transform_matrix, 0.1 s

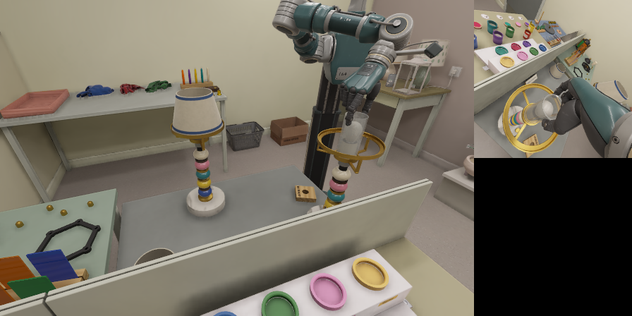R 627 -132 423, -1 0 -100, 64 -77 0, 34, tips 15 14 124, 15 81 125, 6 45 63, -10 43 56, -22 42 51. Base. Camera 1248 -399 659, -85 -8 -52, -9 100 -1
matrix: 0.766 0.643 -0.010 0.627 0.643 -0.766 -0.003 -0.132 -0.009 -0.004 -1.000 0.423; gripper: 0.034; thumb: 0.015 0.014 0.124; index: 0.015 0.081 0.125; middle: 0.006 0.045 0.063; ring: -0.010 0.043 0.056; little: -0.022 0.042 0.051
base: 0.000 0.000 0.000

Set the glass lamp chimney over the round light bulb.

matrix: 0.766 0.643 -0.009 0.627 0.643 -0.766 -0.003 -0.131 -0.009 -0.004 -1.000 0.419; gripper: 0.019; thumb: 0.015 0.029 0.122; index: 0.016 0.066 0.124
